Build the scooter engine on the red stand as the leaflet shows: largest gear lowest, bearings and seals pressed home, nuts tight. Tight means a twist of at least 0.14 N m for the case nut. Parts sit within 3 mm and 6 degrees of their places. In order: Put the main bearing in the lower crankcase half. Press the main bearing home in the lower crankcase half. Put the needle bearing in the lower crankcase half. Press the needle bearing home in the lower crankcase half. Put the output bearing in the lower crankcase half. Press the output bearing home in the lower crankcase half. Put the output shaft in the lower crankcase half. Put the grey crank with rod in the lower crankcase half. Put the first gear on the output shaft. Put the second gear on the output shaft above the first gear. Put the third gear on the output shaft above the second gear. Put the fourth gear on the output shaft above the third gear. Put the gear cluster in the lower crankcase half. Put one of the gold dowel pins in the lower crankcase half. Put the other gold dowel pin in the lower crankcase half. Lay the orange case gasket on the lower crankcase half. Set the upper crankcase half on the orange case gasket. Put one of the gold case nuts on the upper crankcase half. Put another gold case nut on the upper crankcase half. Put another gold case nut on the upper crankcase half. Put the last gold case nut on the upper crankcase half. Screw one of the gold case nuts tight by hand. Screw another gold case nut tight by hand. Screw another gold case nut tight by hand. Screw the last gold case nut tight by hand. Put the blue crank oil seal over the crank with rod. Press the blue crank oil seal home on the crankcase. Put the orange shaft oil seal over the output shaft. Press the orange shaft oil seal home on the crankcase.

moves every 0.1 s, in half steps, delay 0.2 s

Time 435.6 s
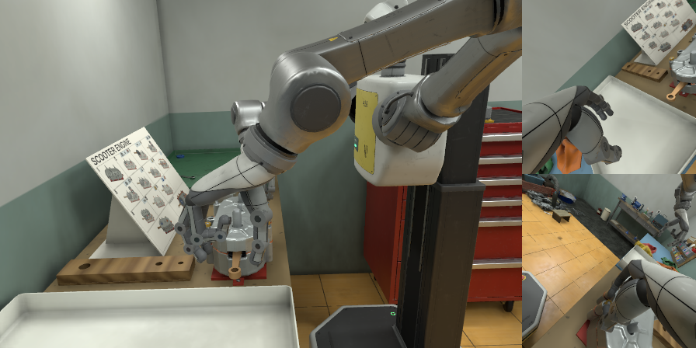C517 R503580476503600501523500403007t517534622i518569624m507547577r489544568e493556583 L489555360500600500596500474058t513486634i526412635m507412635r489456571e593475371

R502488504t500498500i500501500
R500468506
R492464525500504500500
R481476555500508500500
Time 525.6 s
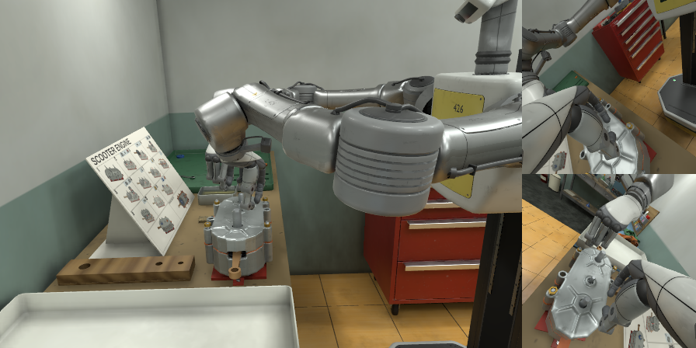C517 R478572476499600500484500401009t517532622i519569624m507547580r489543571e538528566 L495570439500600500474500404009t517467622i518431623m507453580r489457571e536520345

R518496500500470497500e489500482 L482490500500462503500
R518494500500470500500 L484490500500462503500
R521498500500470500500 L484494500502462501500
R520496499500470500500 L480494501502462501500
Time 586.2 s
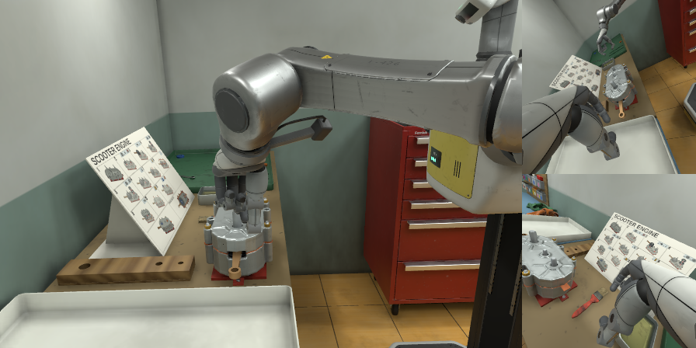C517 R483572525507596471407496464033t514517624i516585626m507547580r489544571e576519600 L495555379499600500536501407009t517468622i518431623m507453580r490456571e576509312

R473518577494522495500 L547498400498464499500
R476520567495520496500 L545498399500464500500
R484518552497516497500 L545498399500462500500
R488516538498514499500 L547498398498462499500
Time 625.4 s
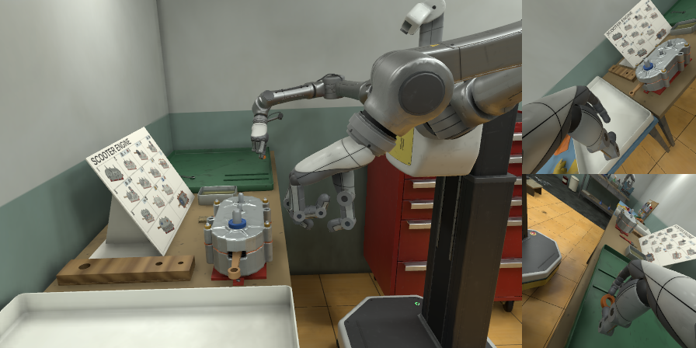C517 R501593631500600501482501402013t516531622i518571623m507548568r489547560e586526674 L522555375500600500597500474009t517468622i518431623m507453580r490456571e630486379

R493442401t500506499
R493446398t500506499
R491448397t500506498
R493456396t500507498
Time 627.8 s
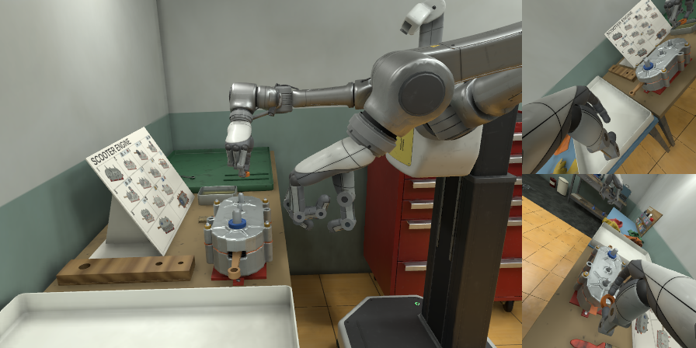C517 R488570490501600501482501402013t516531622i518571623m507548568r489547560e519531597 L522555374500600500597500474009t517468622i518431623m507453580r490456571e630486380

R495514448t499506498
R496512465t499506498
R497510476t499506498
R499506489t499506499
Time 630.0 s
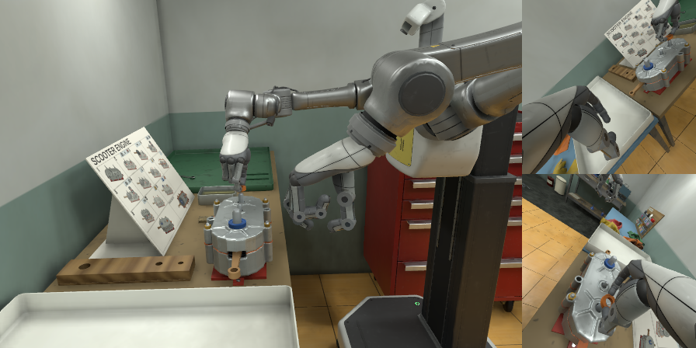C517 R486574476500600500482500402013t516531622i518571623m507548568r489547560e518531584 L522555375500600500597500474009t517468622i518431623m507453580r490456571e630486380

R504514501503500500500t499506498
R504520501t499506498
R502522501503500500500t499506498
R502518501t499507498
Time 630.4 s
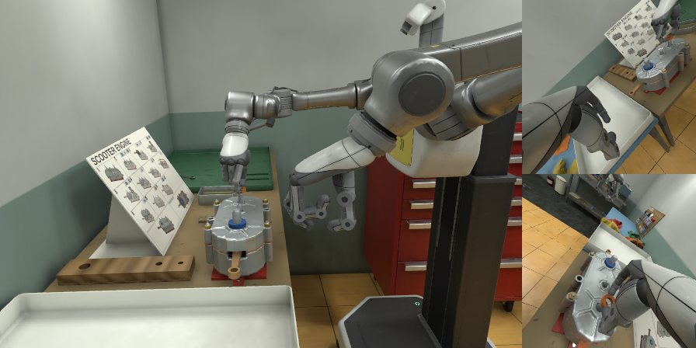C517 R486575476500600501482501402013t516531622i518571623m507548568r489547560e518532584 L522555375500600500597500474009t517468622i518431623m507453580r490456571e630486380

R503514503t499507498
R503508503t499506498
Rt499506498
Rt499506498
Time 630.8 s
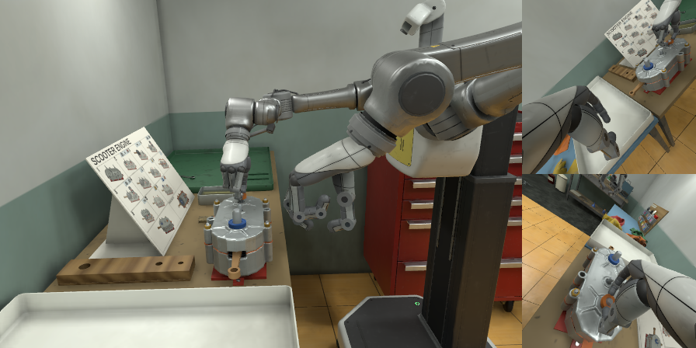C517 R486580476500600502482502402013t516531622i518571623m507548568r489547560e518534583 L522555374500600500597500474009t517468622i518431623m507453580r490456571e630486380

Rt499507499
Rt499507499
R502500501t499507498
R502504501t499506498
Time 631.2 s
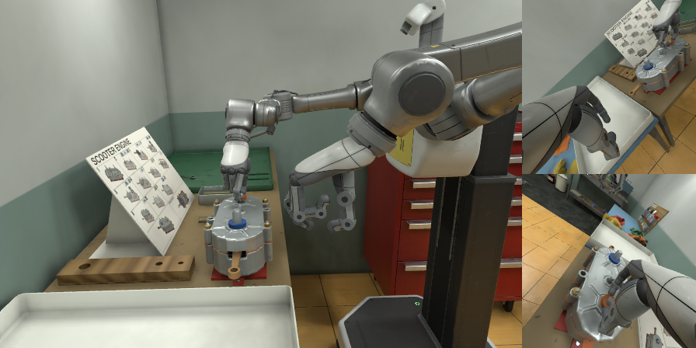C517 R486580476500600502482502402013t516531622i518571623m507548568r489547560e518535583 L522555374500600500597500474009t517468622i518431623m507453580r490456571e630486380

R503508503t498506498
R503508503t498506498
Rt498506498
R502502501t498506498
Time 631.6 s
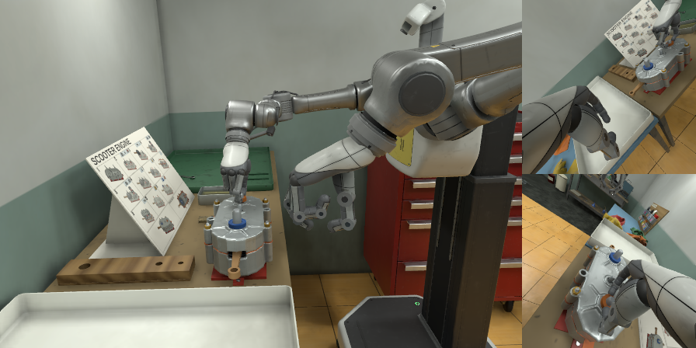C517 R486582476500600502482502402013t516531622i518571623m507548568r489547560e518536583 L522555374500600500597500474009t517468622i518431623m507453580r490456571e630486380

Rt498507499
Rt498507499i501494499
Rt498507499
Rt499503499i500497499
Rt500500499i500500499
Rt500499500
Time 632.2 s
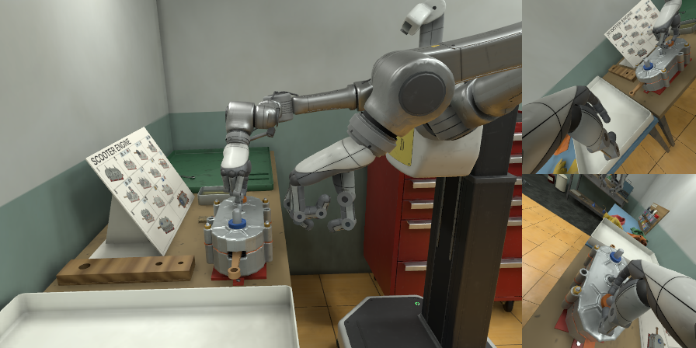C517 R486582476500600502482502402013t516530622i518571623m507548568r489547560e518536583 L522555375500600500597500474009t517468622i518431623m507453580r490456571e630486380

Ri500501500
Rt500498500i500503500m500499503r500499503
Rt499498500i499504501m500499506r500499505
Rm500500506r500499506
Rm500500507r500499506
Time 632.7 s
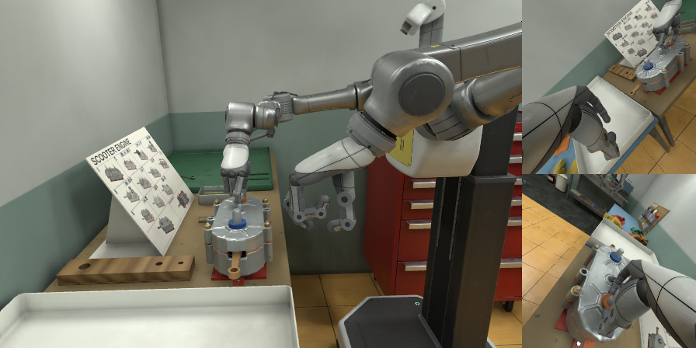C517 R486582476500600502482502402016t516528622i518573622m507548570r489546562e518536583 L522555375500600500597500474009t517468622i518431624m507453580r490456571e630486380

R502494501m500500506r500499505
R502484501t500499500r500498504
R500478503m500500502
R500478503
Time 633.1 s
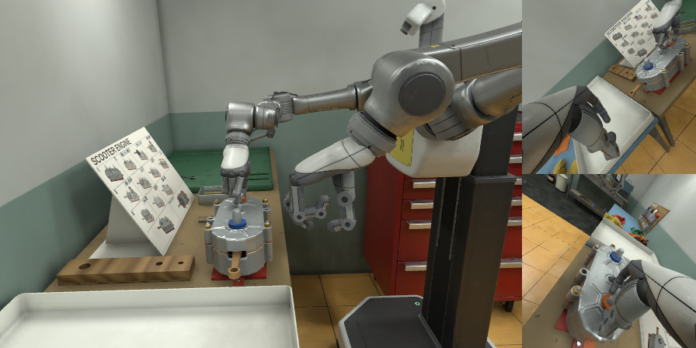C517 R486582476500600502482502402018t516526622i517575623m507547578r489545569e518535583 L522555374500600500597500474009t517468622i518431624m507453580r490456571e630486380

R500482503m500500501
hold
hold
Rt500501500i500499500
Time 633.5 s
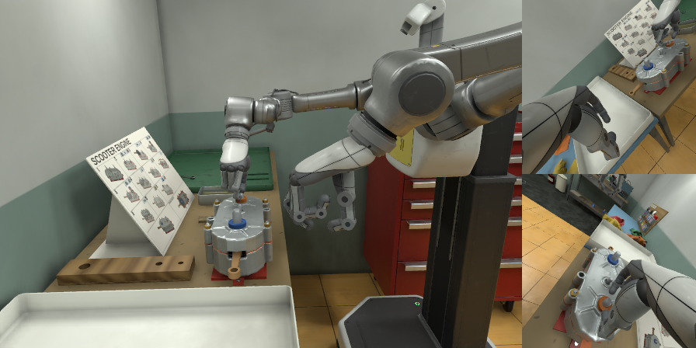C517 R486578476500600502482502402019t516526622i517575623m507547580r489543571e518534583 L522555375500600500597500474009t517468622i518431624m507453580r490456571e630486380

Rt501505500i501496500
hold
Rt501504500i501496500
Rt501504500i500496500
Rt501504500i500496500
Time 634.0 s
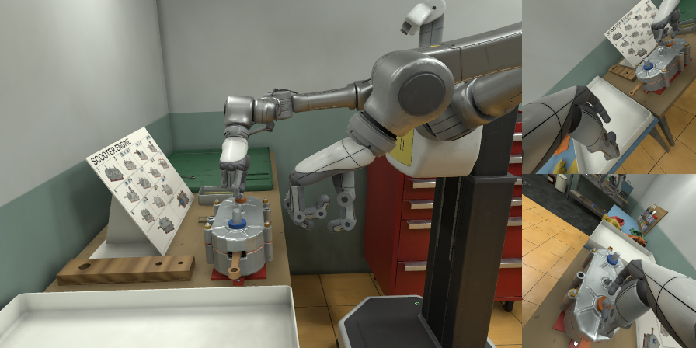C517 R486578476500600502482502402014t516529622i518572623m507547580r489543571e518533583 L522555375500600500597500474009t517468622i518431624m507453580r490456571e630486380

Rt500499500i499500500
Rt500503500i500497499m500500499r500500499
Rt500501500i500499500m499500500r500500501
Rt500501500r500500501
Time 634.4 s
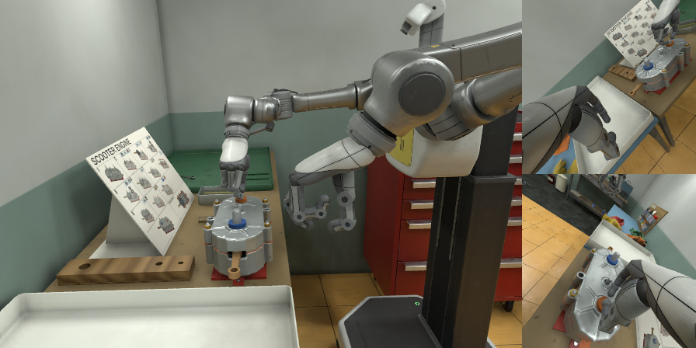C517 R486578476500600502482502402009t517533622i518569623m507547580r489543571e518533583 L522555375500600500597500474009t517468622i518431624m507453580r490456571e630486380

Rt500503499i501496499m500500499r500500499
Rt500499500i500500501m500500501r500501500
Rt500502500i500498500m501500500r500500499
Rt500500501i500500501m500500501r500500501
Rt500501500i500498499
Rt500499500i500501500
Ri500501500
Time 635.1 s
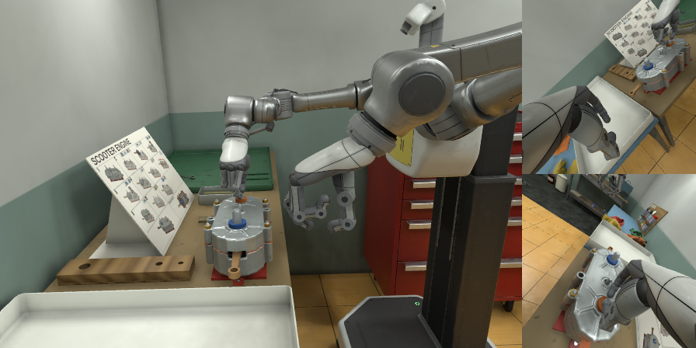C517 R486578476500600502482502402004t517535622i519566623m507547580r489544571e518533583 L522555375500600500597500474009t517468622i518431624m507453580r490456571e630486380

hold
R502504501
R502508501
R503512503
R503512503
R503514503
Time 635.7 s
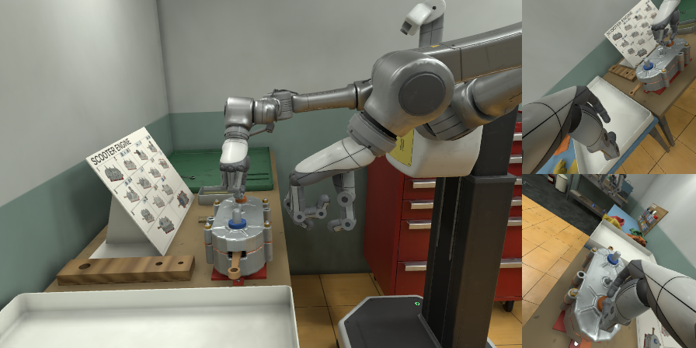C517 R486579476500600502482502402006t517535622i519567624m507547580r489544571e518534583 L522555375500600500597500474009t517468622i518431624m507453580r490456571e630486380

R503520503
R503524503t500503500i500497500m500500499r500500499
R502528504t500506499i500495499m500500496r500500497
R503530505t500507499
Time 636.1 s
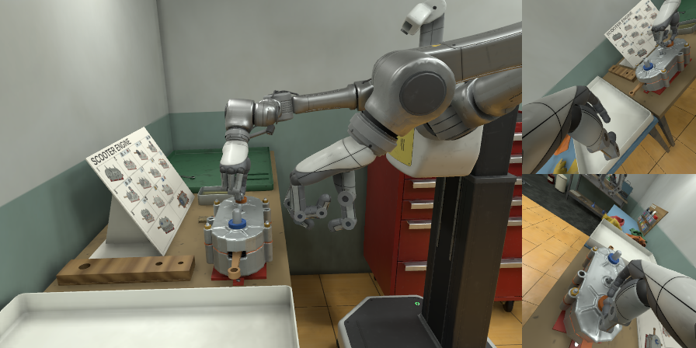C517 R486580475500600501482501402006t517534621i519566622m507547580r489544571e518535583 L522555375500600500597500474009t517468622i518431624m507453580r490456571e630486380

R503532505t500506500m500500497r500500497
R503534505t500506500m500500497r500500497
Rm500500497r500500497
hold
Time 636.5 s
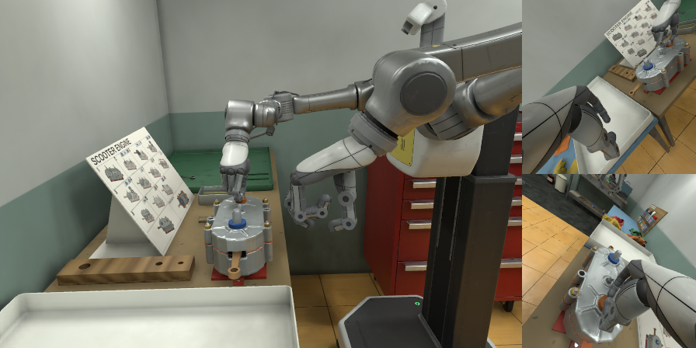C517 R486581475500600501482501402005t517535620i519565620m507547576r489544568e518536583 L522555375500600500597500474009t517468622i518431624m507453580r490456571e630486379

Rt500505501m500500497r500501497
hold
Rm500500497r500501497
R499500502500500500500t500505501m500500497
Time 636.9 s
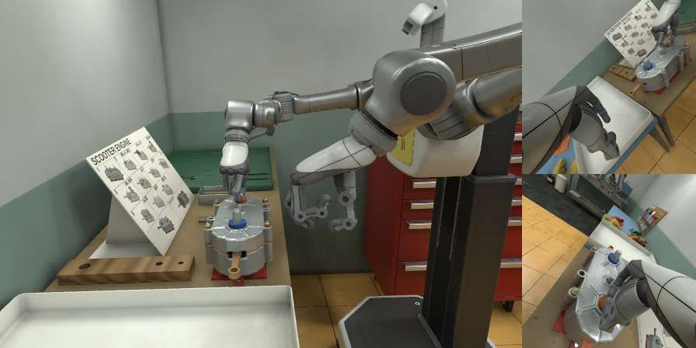C517 R486581475500600501482501402005t517535620i519565620m507547572r489544564e518536583 L522555375500600500597500474009t517468622i518431624m507453580r490456571e630486379

R500496503501500498500t500502501i500499502m500500501r500500501
R505488504t499497501i499504502m500500507r500499506
R506458505t498491501i498511502m500498508
R506422502t498487501i498513501m500500506r500499506
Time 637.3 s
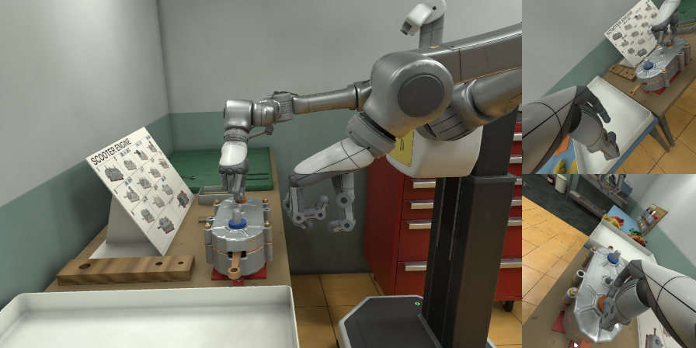C517 R485580476501600502482502402004t517535621i519565622m507547573r489544565e518535583 L521555374500600500597500474009t517468622i518431624m507453580r490456571e630486380

R505398504t498486500i499513500m500501504r500500504
R505392512t498488503i499512503r500500503
R513406540t498491505i499511506
R525426569e504458559
